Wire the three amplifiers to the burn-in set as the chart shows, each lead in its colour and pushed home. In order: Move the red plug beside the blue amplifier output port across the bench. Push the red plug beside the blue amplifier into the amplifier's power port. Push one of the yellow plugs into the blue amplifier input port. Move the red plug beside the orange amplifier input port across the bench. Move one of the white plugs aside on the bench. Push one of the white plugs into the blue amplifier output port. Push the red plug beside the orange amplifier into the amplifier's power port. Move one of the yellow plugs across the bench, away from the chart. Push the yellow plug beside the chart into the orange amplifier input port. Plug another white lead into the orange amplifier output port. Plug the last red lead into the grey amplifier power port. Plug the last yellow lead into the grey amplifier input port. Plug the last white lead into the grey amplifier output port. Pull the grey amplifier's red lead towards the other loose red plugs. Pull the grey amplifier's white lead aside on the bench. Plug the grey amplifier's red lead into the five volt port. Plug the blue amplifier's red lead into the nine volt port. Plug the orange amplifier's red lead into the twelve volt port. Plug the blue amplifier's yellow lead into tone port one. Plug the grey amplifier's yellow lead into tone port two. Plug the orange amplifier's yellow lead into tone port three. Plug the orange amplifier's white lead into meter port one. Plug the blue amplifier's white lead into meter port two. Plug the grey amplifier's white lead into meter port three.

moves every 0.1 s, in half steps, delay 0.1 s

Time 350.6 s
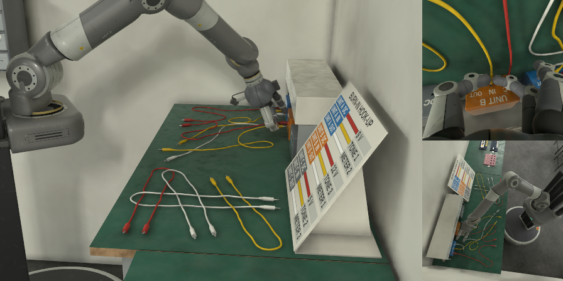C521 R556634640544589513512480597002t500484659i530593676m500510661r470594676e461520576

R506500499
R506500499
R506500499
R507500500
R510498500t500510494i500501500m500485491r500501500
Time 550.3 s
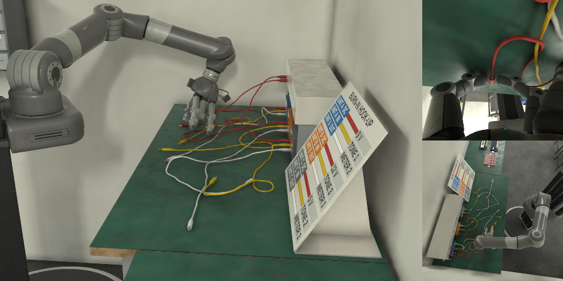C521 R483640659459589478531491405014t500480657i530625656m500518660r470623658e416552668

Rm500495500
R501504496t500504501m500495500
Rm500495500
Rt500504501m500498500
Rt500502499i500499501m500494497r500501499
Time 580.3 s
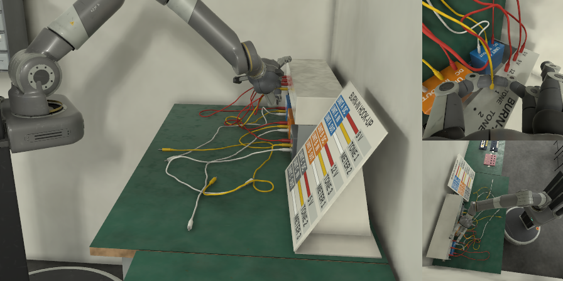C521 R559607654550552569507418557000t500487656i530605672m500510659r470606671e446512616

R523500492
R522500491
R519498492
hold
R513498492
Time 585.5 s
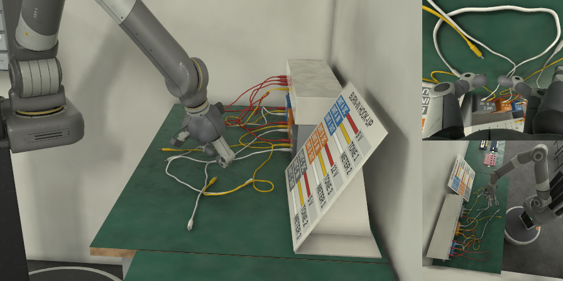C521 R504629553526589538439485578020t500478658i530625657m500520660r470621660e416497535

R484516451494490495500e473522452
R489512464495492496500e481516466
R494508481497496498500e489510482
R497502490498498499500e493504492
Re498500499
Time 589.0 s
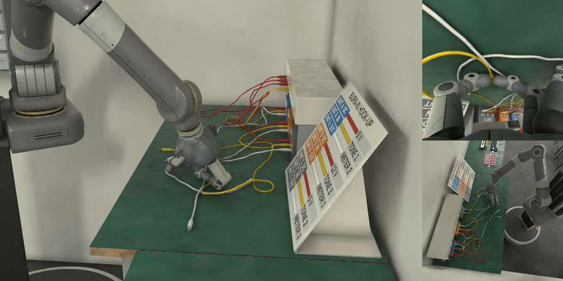C521 R501640543527589536432491573004t500485657i530622659m500512659r470621660e411509515

R496490495i500496503m500495498r500496503
R492484494t500504498i500496503m500494498r500497503
R490482493i500496503m500494497
R492480494t500505497i500496503m500493496r500497502
R493482492t500506497m500492496r500498501
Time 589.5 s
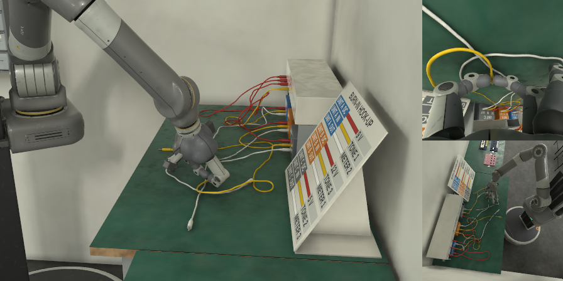C521 R499637541527589536432491573003t500484658i530616663m500511659r470619662e408508516

R495486496i500497502m500491496r500498501
R498490499t500507496i500497502m500490495r500496503
hold
Rt500508495i500498502m500488493r500495503
hold
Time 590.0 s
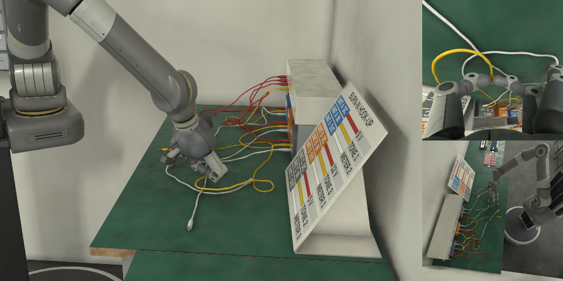C521 R498633540527590536432491573003t500485658i530612667m500511660r470613666e405506517

Rt500509495i500497502m500487492r500497502
hold
Rt500510494m500485491r500498502
R502496507500502500500i500498501m500484491r500497502
R505492516500504503500
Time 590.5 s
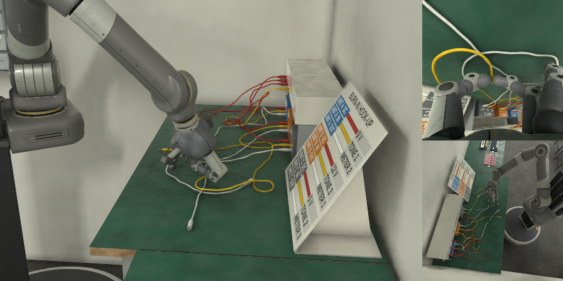C521 R498633540527589536432491573002t500485658i530609669m500511660r470609669e405506517

R510486530502508504500t500511493i500497502m500483489
R513480542505512506500t500512493m500482489r500498501
R517476558507516508500
R521470571508520509500t500513492i500497501m500481487r500497501
R525464584510522510500
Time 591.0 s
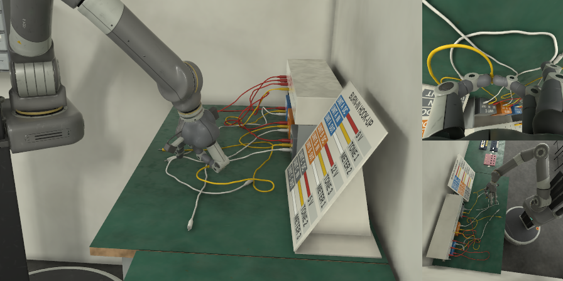C521 R501629550526589536440486579002t500485658i530606671m500510660r470605671e409502523

R527460590511524508500t500514491i500497501m500479486r500498501
R529460594511524508500
R529458594514524508500t500515490i500498501m500478485r500498502
R529458594515526506500
R527458593515526506500t500516490i500497502m500477484r500497502
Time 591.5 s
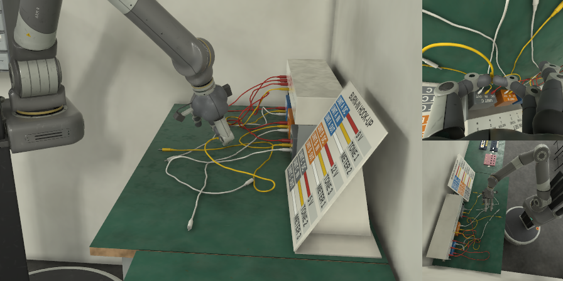C521 R509618576527588539462472588002t500485658i530602672m500510660r470603673e414495537

R528458596515524506500
R529460594515524506500t500517489i500497502m500475483
R527460593516524505500
R526458595516524502500t500517488i500497501m500474482r500498501
R529458594516526502500
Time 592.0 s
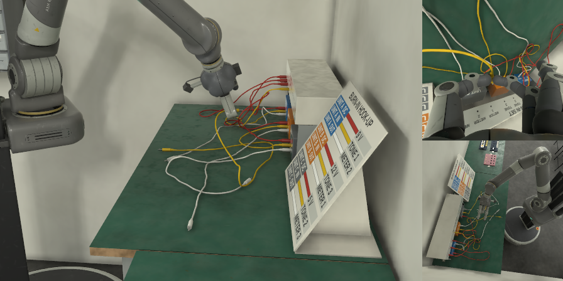C521 R517607602532584544487458590002t500485659i530598675m500510660r470600674e418491550

R528460596516526502500
R526460595517524500500t500518487i500499501r500498501
R527458593516524499500
R534458588517522498500
R541460581520520497500
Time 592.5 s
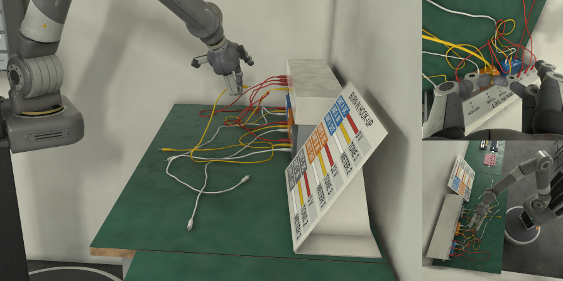C521 R525595629541578547510444583001t500485660i530596676m500510660r470598675e420488563

R559462552524516495500
R582464514528506493500
R588488489529500492500e572560421
R576528482528500493500e578576413
R554556488523500492500e576588409
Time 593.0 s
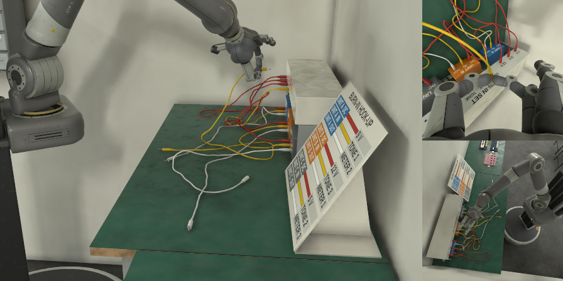C521 R543586641549564559516427567001t500485660i530595676m500509660r470597676e432495559

R536568489518500493500
R520566490
R510556493
R504540498502500497500t500519486i500499500m500476484r500499500
R502524497
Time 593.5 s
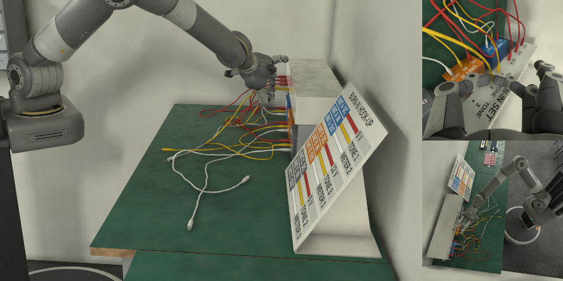C521 R552602639551555566514419557001t500485660i530595676m500509660r470597676e447515542

R502510497
Rr500498500
R500502500
hold
hold
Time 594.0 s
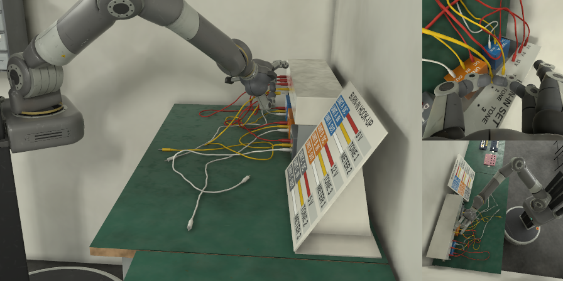C521 R552605639552554567513418556001t500485660i530594676m500509660r470594676e449520539

hold
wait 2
R504498498500502503500
R510496497
R510496500499502504500
R508498499499502504500
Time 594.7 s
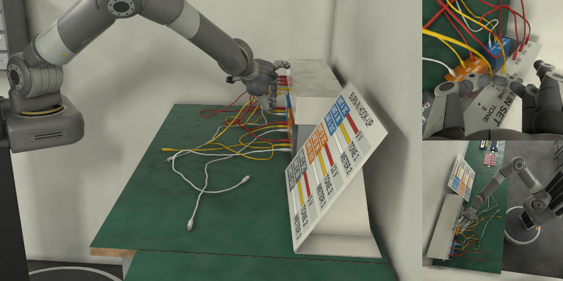C521 R553605639552554566514418556001t500485660i530594676m500509660r470594676e449519540

R510496497500502503500
R510498497
R509502502
R508502503
R506502499t500519485m500477485
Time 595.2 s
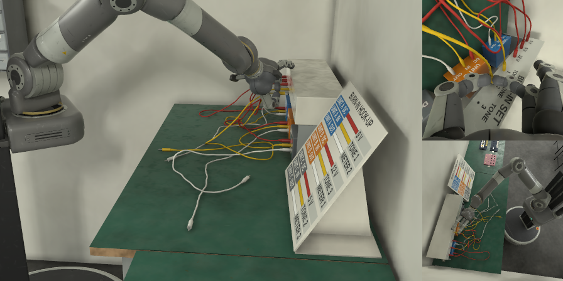C521 R556605638551556566517419556001t500485660i530594676m500509660r470594676e450517544

R506502499
R504500501
R506500499
R508500499
R511500498
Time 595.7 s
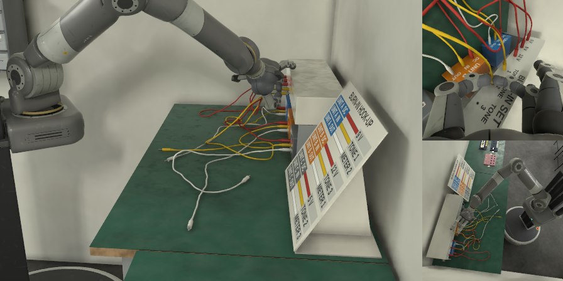C521 R557605638551556566517419556001t500485660i530594676m500509660r470594676e451518544

R512500497
R511500498
R510498497
hold
R508500499
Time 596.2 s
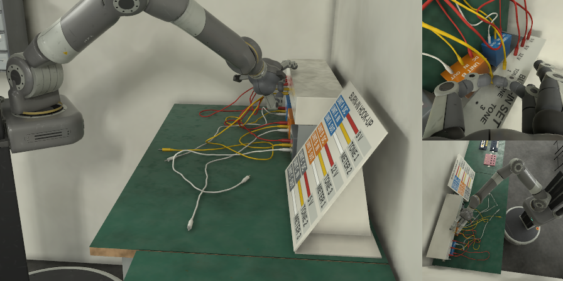C521 R559605638551556566517419556001t500485660i530594676m500509660r470594676e452518545

R508500499
hold
hold
R504500498t500511493m500488494
R501500498t500500499m500499500
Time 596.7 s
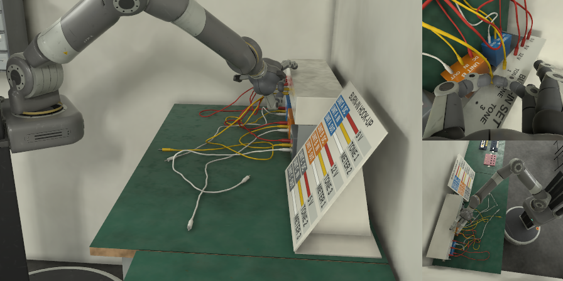C521 R559605638551556566517419556001t500485660i530594676m500509660r470594676e452518545

R499502502500498497500t500498500m500501500
R498504503499496494500t500497500m500503500
R495508506500494493500t500496500m500504500
R494510511499492492500t500494500i500509496m500508500r500509496
R497508508499492492500t500496499i500519489r500519490
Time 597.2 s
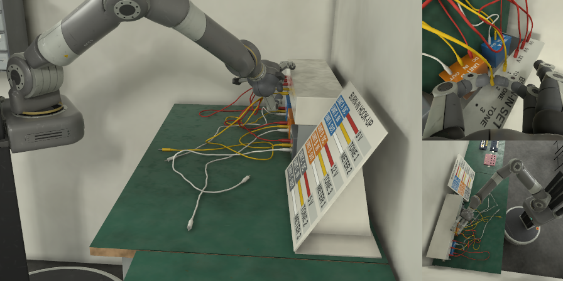C521 R558606639551554567512418556008t500482659i530594676m500513660r470594676e452521542

R496504505499494494500t500498499i500520488m500504500r500518490
Rt500500499i500518488r500516490
R499500502t500501499i500513491r500512491
Ri500508493r500510492
Ri500504496
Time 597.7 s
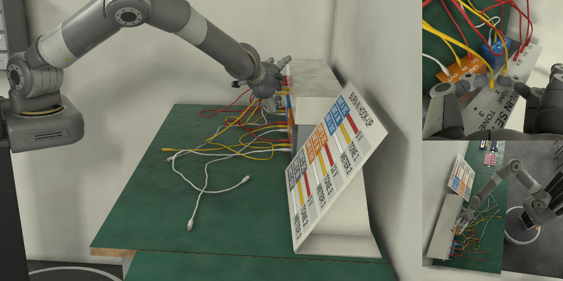C521 R557607640550552569507418557015t500479658i530622659m500518660r470619661e453524540

Ri500502498r500504497
hold
Rt500504500m500496500
Rt500505500m500495500
Rm500495500
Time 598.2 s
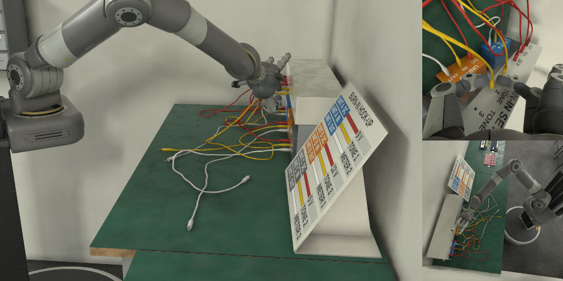C521 R557607640550553569507418557012t500481658i530622659m500516660r470625657e453524540

Rt500504500m500495500
Rt500504500m500495500
Rt500499500m500499500
Rt500505496i500500499m500490494r500498502
Rt500512492i500497503m500480487r500495505
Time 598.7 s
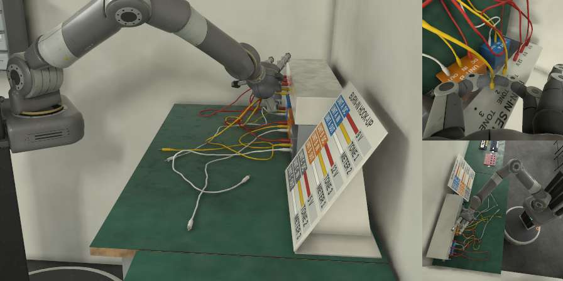C521 R557607640550552569507418557004t500484658i530622659m500512661r470625657e453524540

Rt500517490i500494505m500474482r500491507
R503500500i500493505r500492507
R506500499i500492506r500492506
R510498497i500492506r500492506
R515498494i500492505r500492505
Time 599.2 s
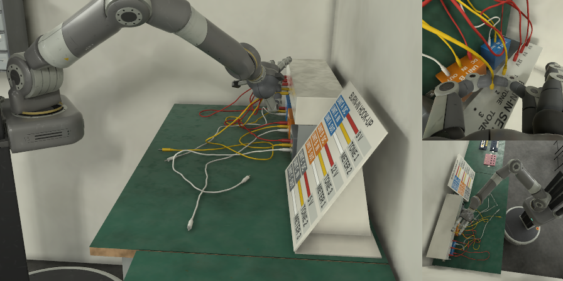C521 R558607641550553569507418557000t500487657i530612667m500510659r470613666e453524540

R519498494i500496503r500493505
R522500494501500498500r500494504
R524500491i500498501m500475484
R520500493500500500500i500500499r500500499
R520498493r500501499
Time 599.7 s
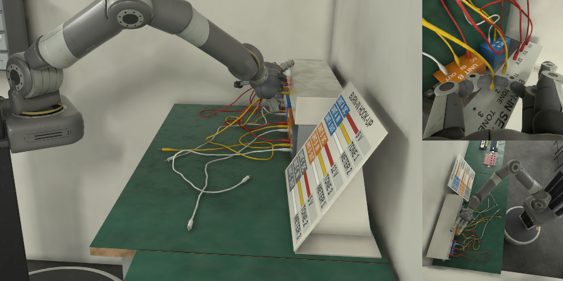C521 R559607641550552570506418557000t500487656i530604673m500510659r470604673e454525540

R519498492r500499500
R512498494r500495503
R505500494
R504500495
hold
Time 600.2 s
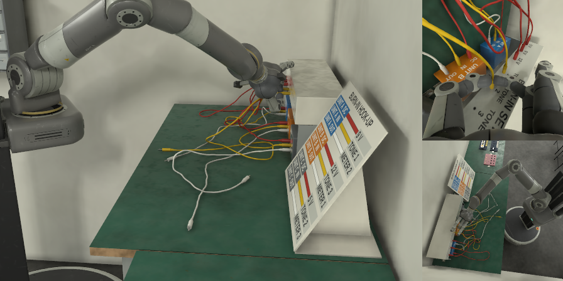C521 R559607640550552569506418557000t500487657i530602674m500510659r470600674e454525540

hold
R504500498t500513492i500503498m500478485r500502498
R501500498t500505497i500513492m500489493r500512493
Rt500496500i500520485m500503499r500520487
R500498497t500493501i500518487m500508501r500519486
R490494493t500493501m500508501r500512490
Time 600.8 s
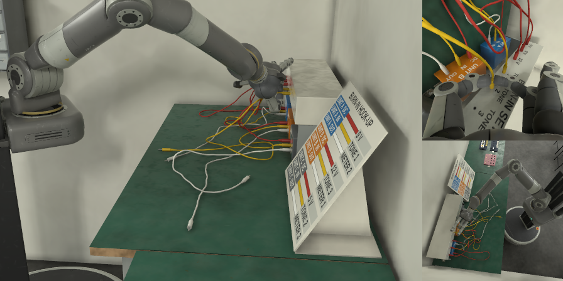C521 R559607640550552569506418557004t500485657i530613667m500512659r470615665e454525540

R478488489m500507501r500508493
R462480487t500498501i500505496m500502501r500506494
R448474486497500500500i500505496
R430474493489500502500m500499500r500503497
R416478502480500503500r500505496
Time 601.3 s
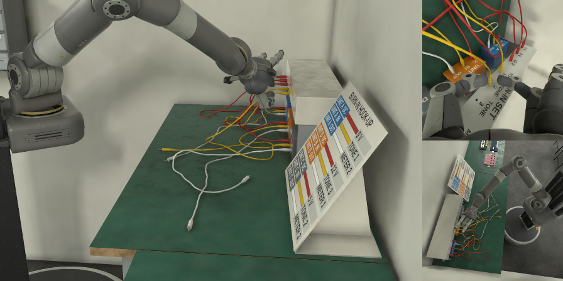C521 R549602637550553568507419559016t500479658i530623659m500519661r470620661e447520536

R414482505476504505500
R416486502475510506500r500503497
R431496498480516507500
R455506494488524509500
R471512488493528510500
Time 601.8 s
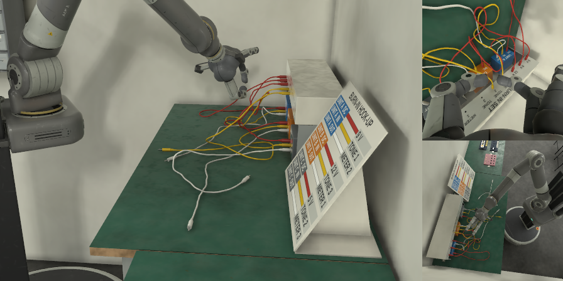C521 R528599637553567551517432572016t500479658i530625657m500518660r470624657e428495552

R477514488492528507500
R477510490494526505500
R485506494496518505500
R491504496496510505500
R494504495498508503500
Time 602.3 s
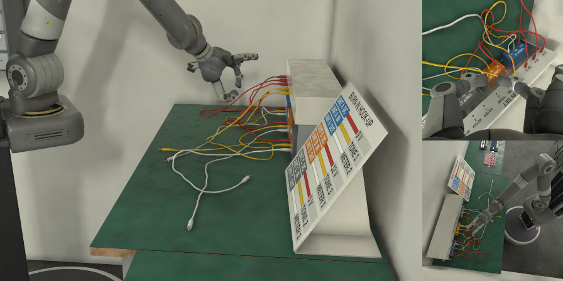C521 R523602633559572536536437568016t500479658i530625657m500518660r470625657e419486570

R492502497499508502500
R492506494498508503500
R492506497498508503500
R493502500500508503500
R492504494499508504500
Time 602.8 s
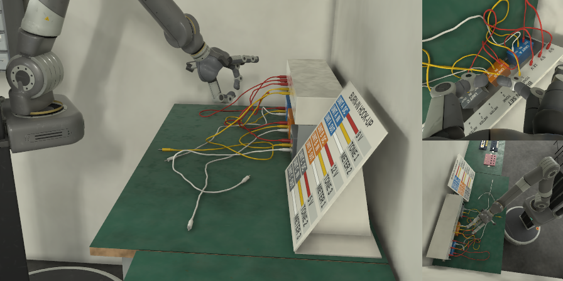C521 R521603633560574530543438566016t500479658i530625657m500518660r470625657e415484578

R492506494498508503500
R493504500499508502500
R494504495499508502500
R492506494498508503500
R491506498499508504500
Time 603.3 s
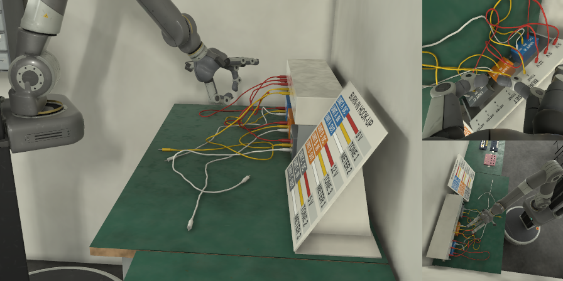C521 R519604631560576525550440563016t500479658i530625657m500518660r470625657e411483586

R492504497499510504500
R495502494499510502500
R494504495499510502500
R491506496499510504500
R491506496499510504500
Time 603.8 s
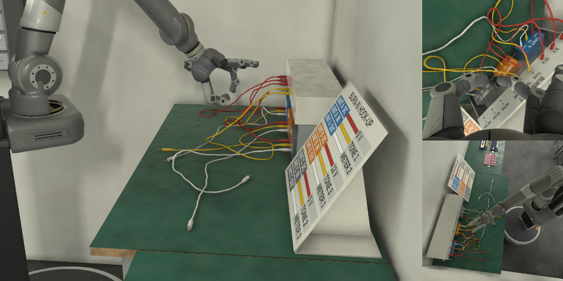C521 R517605630559578520557442558016t500479658i530625657m500518660r470625657e407483595

R494506495498510503500
R492506494498510503500e488504529
R494506495500512503500e489504524
R493506492500512503500e488506529
R492506497499510504500e487506530
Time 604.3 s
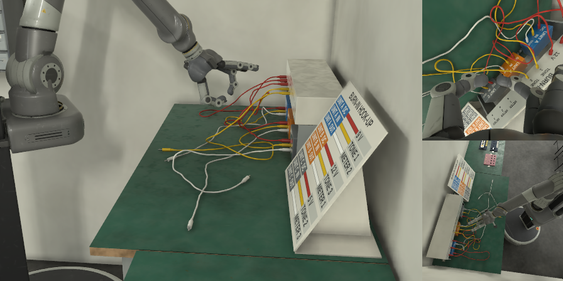C521 R515606628558580514565444552016t500479658i530625657m500518660r470625657e403484604

R492504497499510504500
R492504494499510504500
R491504496500510503500
R488508493499518504500
R481514488500528507500e475520564
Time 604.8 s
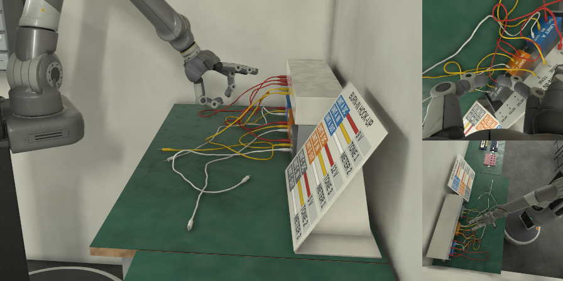C521 R512608627556582508572446544016t500479658i530625657m500518660r470625657e400485611

R476516489500534510500e473522565
R470518483500542513500e472530574
R466520479502552514500
R461522478502560514500
R460524477499562514500
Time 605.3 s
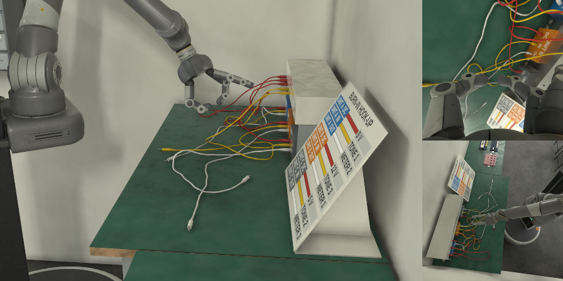C521 R504612622546588488589455510016t500479658i530625657m500518660r470625657e392493630

R460526477499562514500
R461526476501564516500
R462526474500564517500
R462526474500562517500
R464526475501562518500
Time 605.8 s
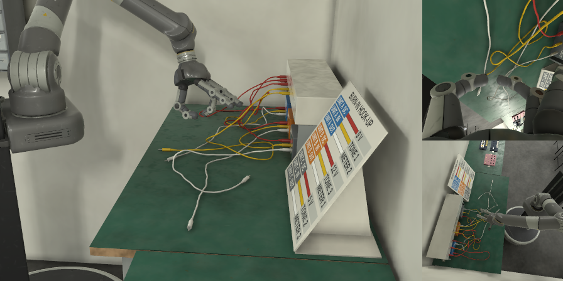C521 R492619615520593468583467455016t500479658i530625657m500518660r470625657e390511652

R465526474501564518500
R465528474503562520500
R462526474504562521500e568534506
R463524472504562521500
R464526471507560520500
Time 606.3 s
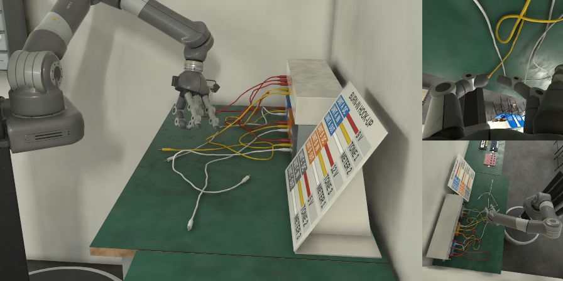C521 R481626608484594469546479414016t500479658i530625657m500518660r470625657e404522658

R466526472510558517500
R469520474510550513500
R473516480510542510500
R479514484510532507500
R485510486506524505500
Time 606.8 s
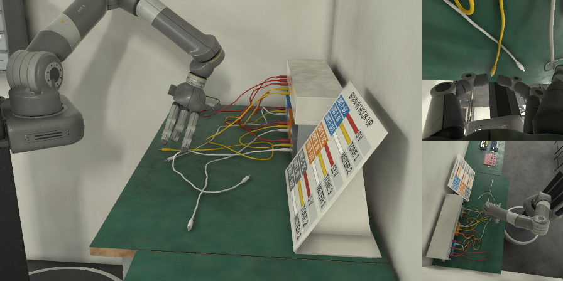C521 R472631601461592490502490401016t500479658i530625657m500518660r470625657e420525654

R490506493503514502500
R495502496502506501500
hold
hold
hold
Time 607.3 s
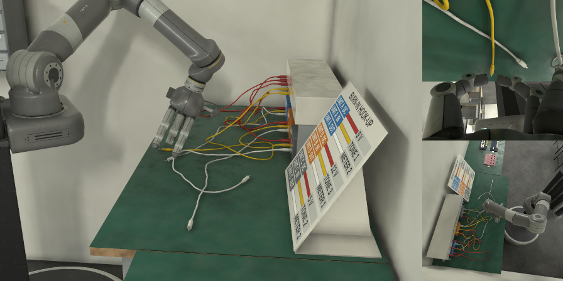C521 R470632600459591496493493401016t500479658i530625657m500518660r470625657e424525651

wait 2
R498508499500502500500
R497516498500504500500
R500522497
R500524497500502500500
R498522499e508520509
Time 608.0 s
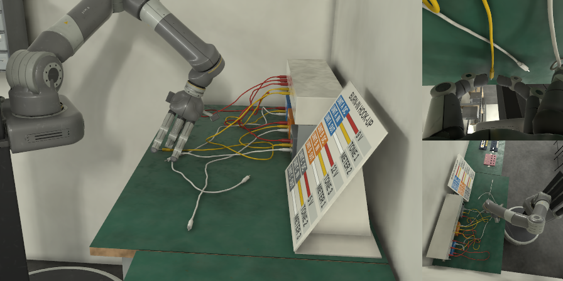C521 R470636600459591497491493401016t500479658i530625657m500518660r470625657e426527652

R498518499
R500512500
R500508500
hold
hold
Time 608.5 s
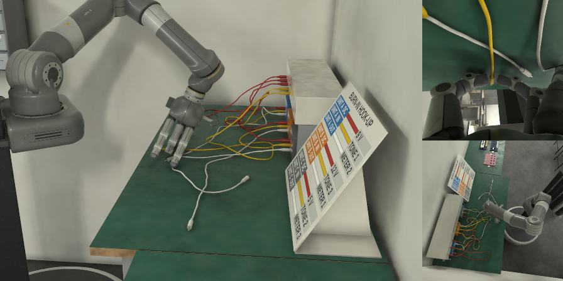C521 R469640600459591497491493401015t500480658i530625657m500518660r470625657e427531653

hold
Rt500501500m500498500
Rt500504500m500495500
Rm500495500
Rt500504501m500495500
